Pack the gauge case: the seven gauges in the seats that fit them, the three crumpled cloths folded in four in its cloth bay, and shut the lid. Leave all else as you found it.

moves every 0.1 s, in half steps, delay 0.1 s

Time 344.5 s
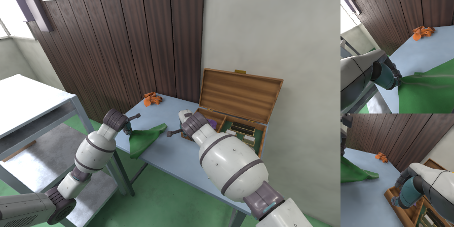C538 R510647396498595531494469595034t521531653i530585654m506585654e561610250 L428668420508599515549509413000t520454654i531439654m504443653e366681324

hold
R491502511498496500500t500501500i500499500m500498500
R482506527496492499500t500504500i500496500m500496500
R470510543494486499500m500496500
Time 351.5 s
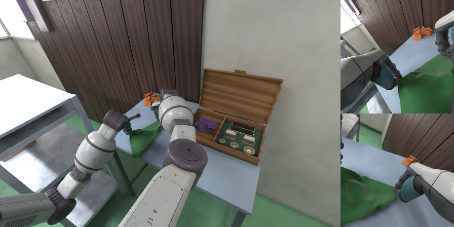C538 R472671448498600501452498588000t519554651i527564654m506560653e505606315 L429668420508599515549509413000t520454654i531439654m504443653e366681324

Rt505519492i503485494m500497498
Rt503512495i500490496m500499499
Rt501503498i495499499m500501500
Rt501500499i498500500m499502501
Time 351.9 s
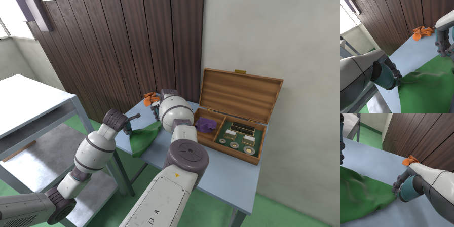C538 R472671448498600501452498588000t520556651i534561654m505562653e505606315 L428668420508599515549509413000t520454654i531439654m504443653e365681324

Rt501490500i500508501m499511501
Rt500477502i500521502m499517502
Rt501473502i501521501m500524501
Rt500481501i499519500m501516500
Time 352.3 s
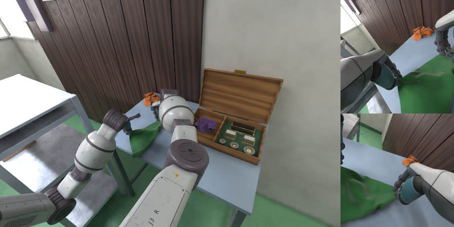C538 R472671448498600501452498588015t520540652i532576656m504576655e505606315 L429668420508599515549509413000t520454654i531439654m504443653e366681324

hold
Ri498504500
Rt501500501
Rt501501501
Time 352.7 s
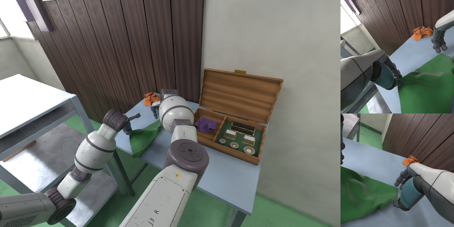C538 R472671448498600501452498588041t520527652i531589655m505588655e505606315 L429668420508599515549509413000t520454654i531439654m504443653e366681324

hold
Ri500499499
Rt501501500m501499500
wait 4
R500502500500494500500
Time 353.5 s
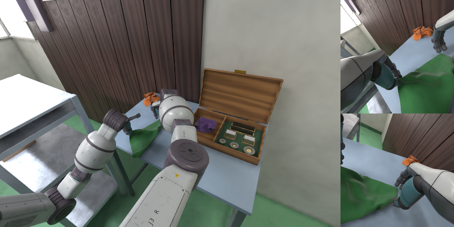C538 R472671448498600501452498588039t521528653i530587654m506587655e505606315 L429668420508599515549509413000t520454654i531439654m504443653e366681324

R500504500502490500500
R500508500500484500500
R500510498500478500500e476494514
R498508498500480500500e478488513
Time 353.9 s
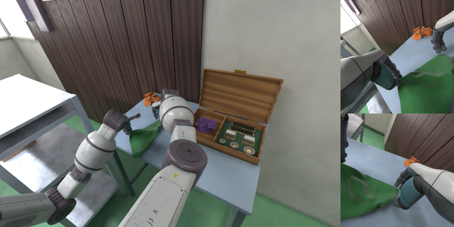C538 R472672448498600501447498585039t521528653i530587654m506587655e503607316 L429668420508599515549509413000t520454654i531439654m504443653e365681324

R498504498500486500500e483490510
R500504498
hold
R500500500500498500500
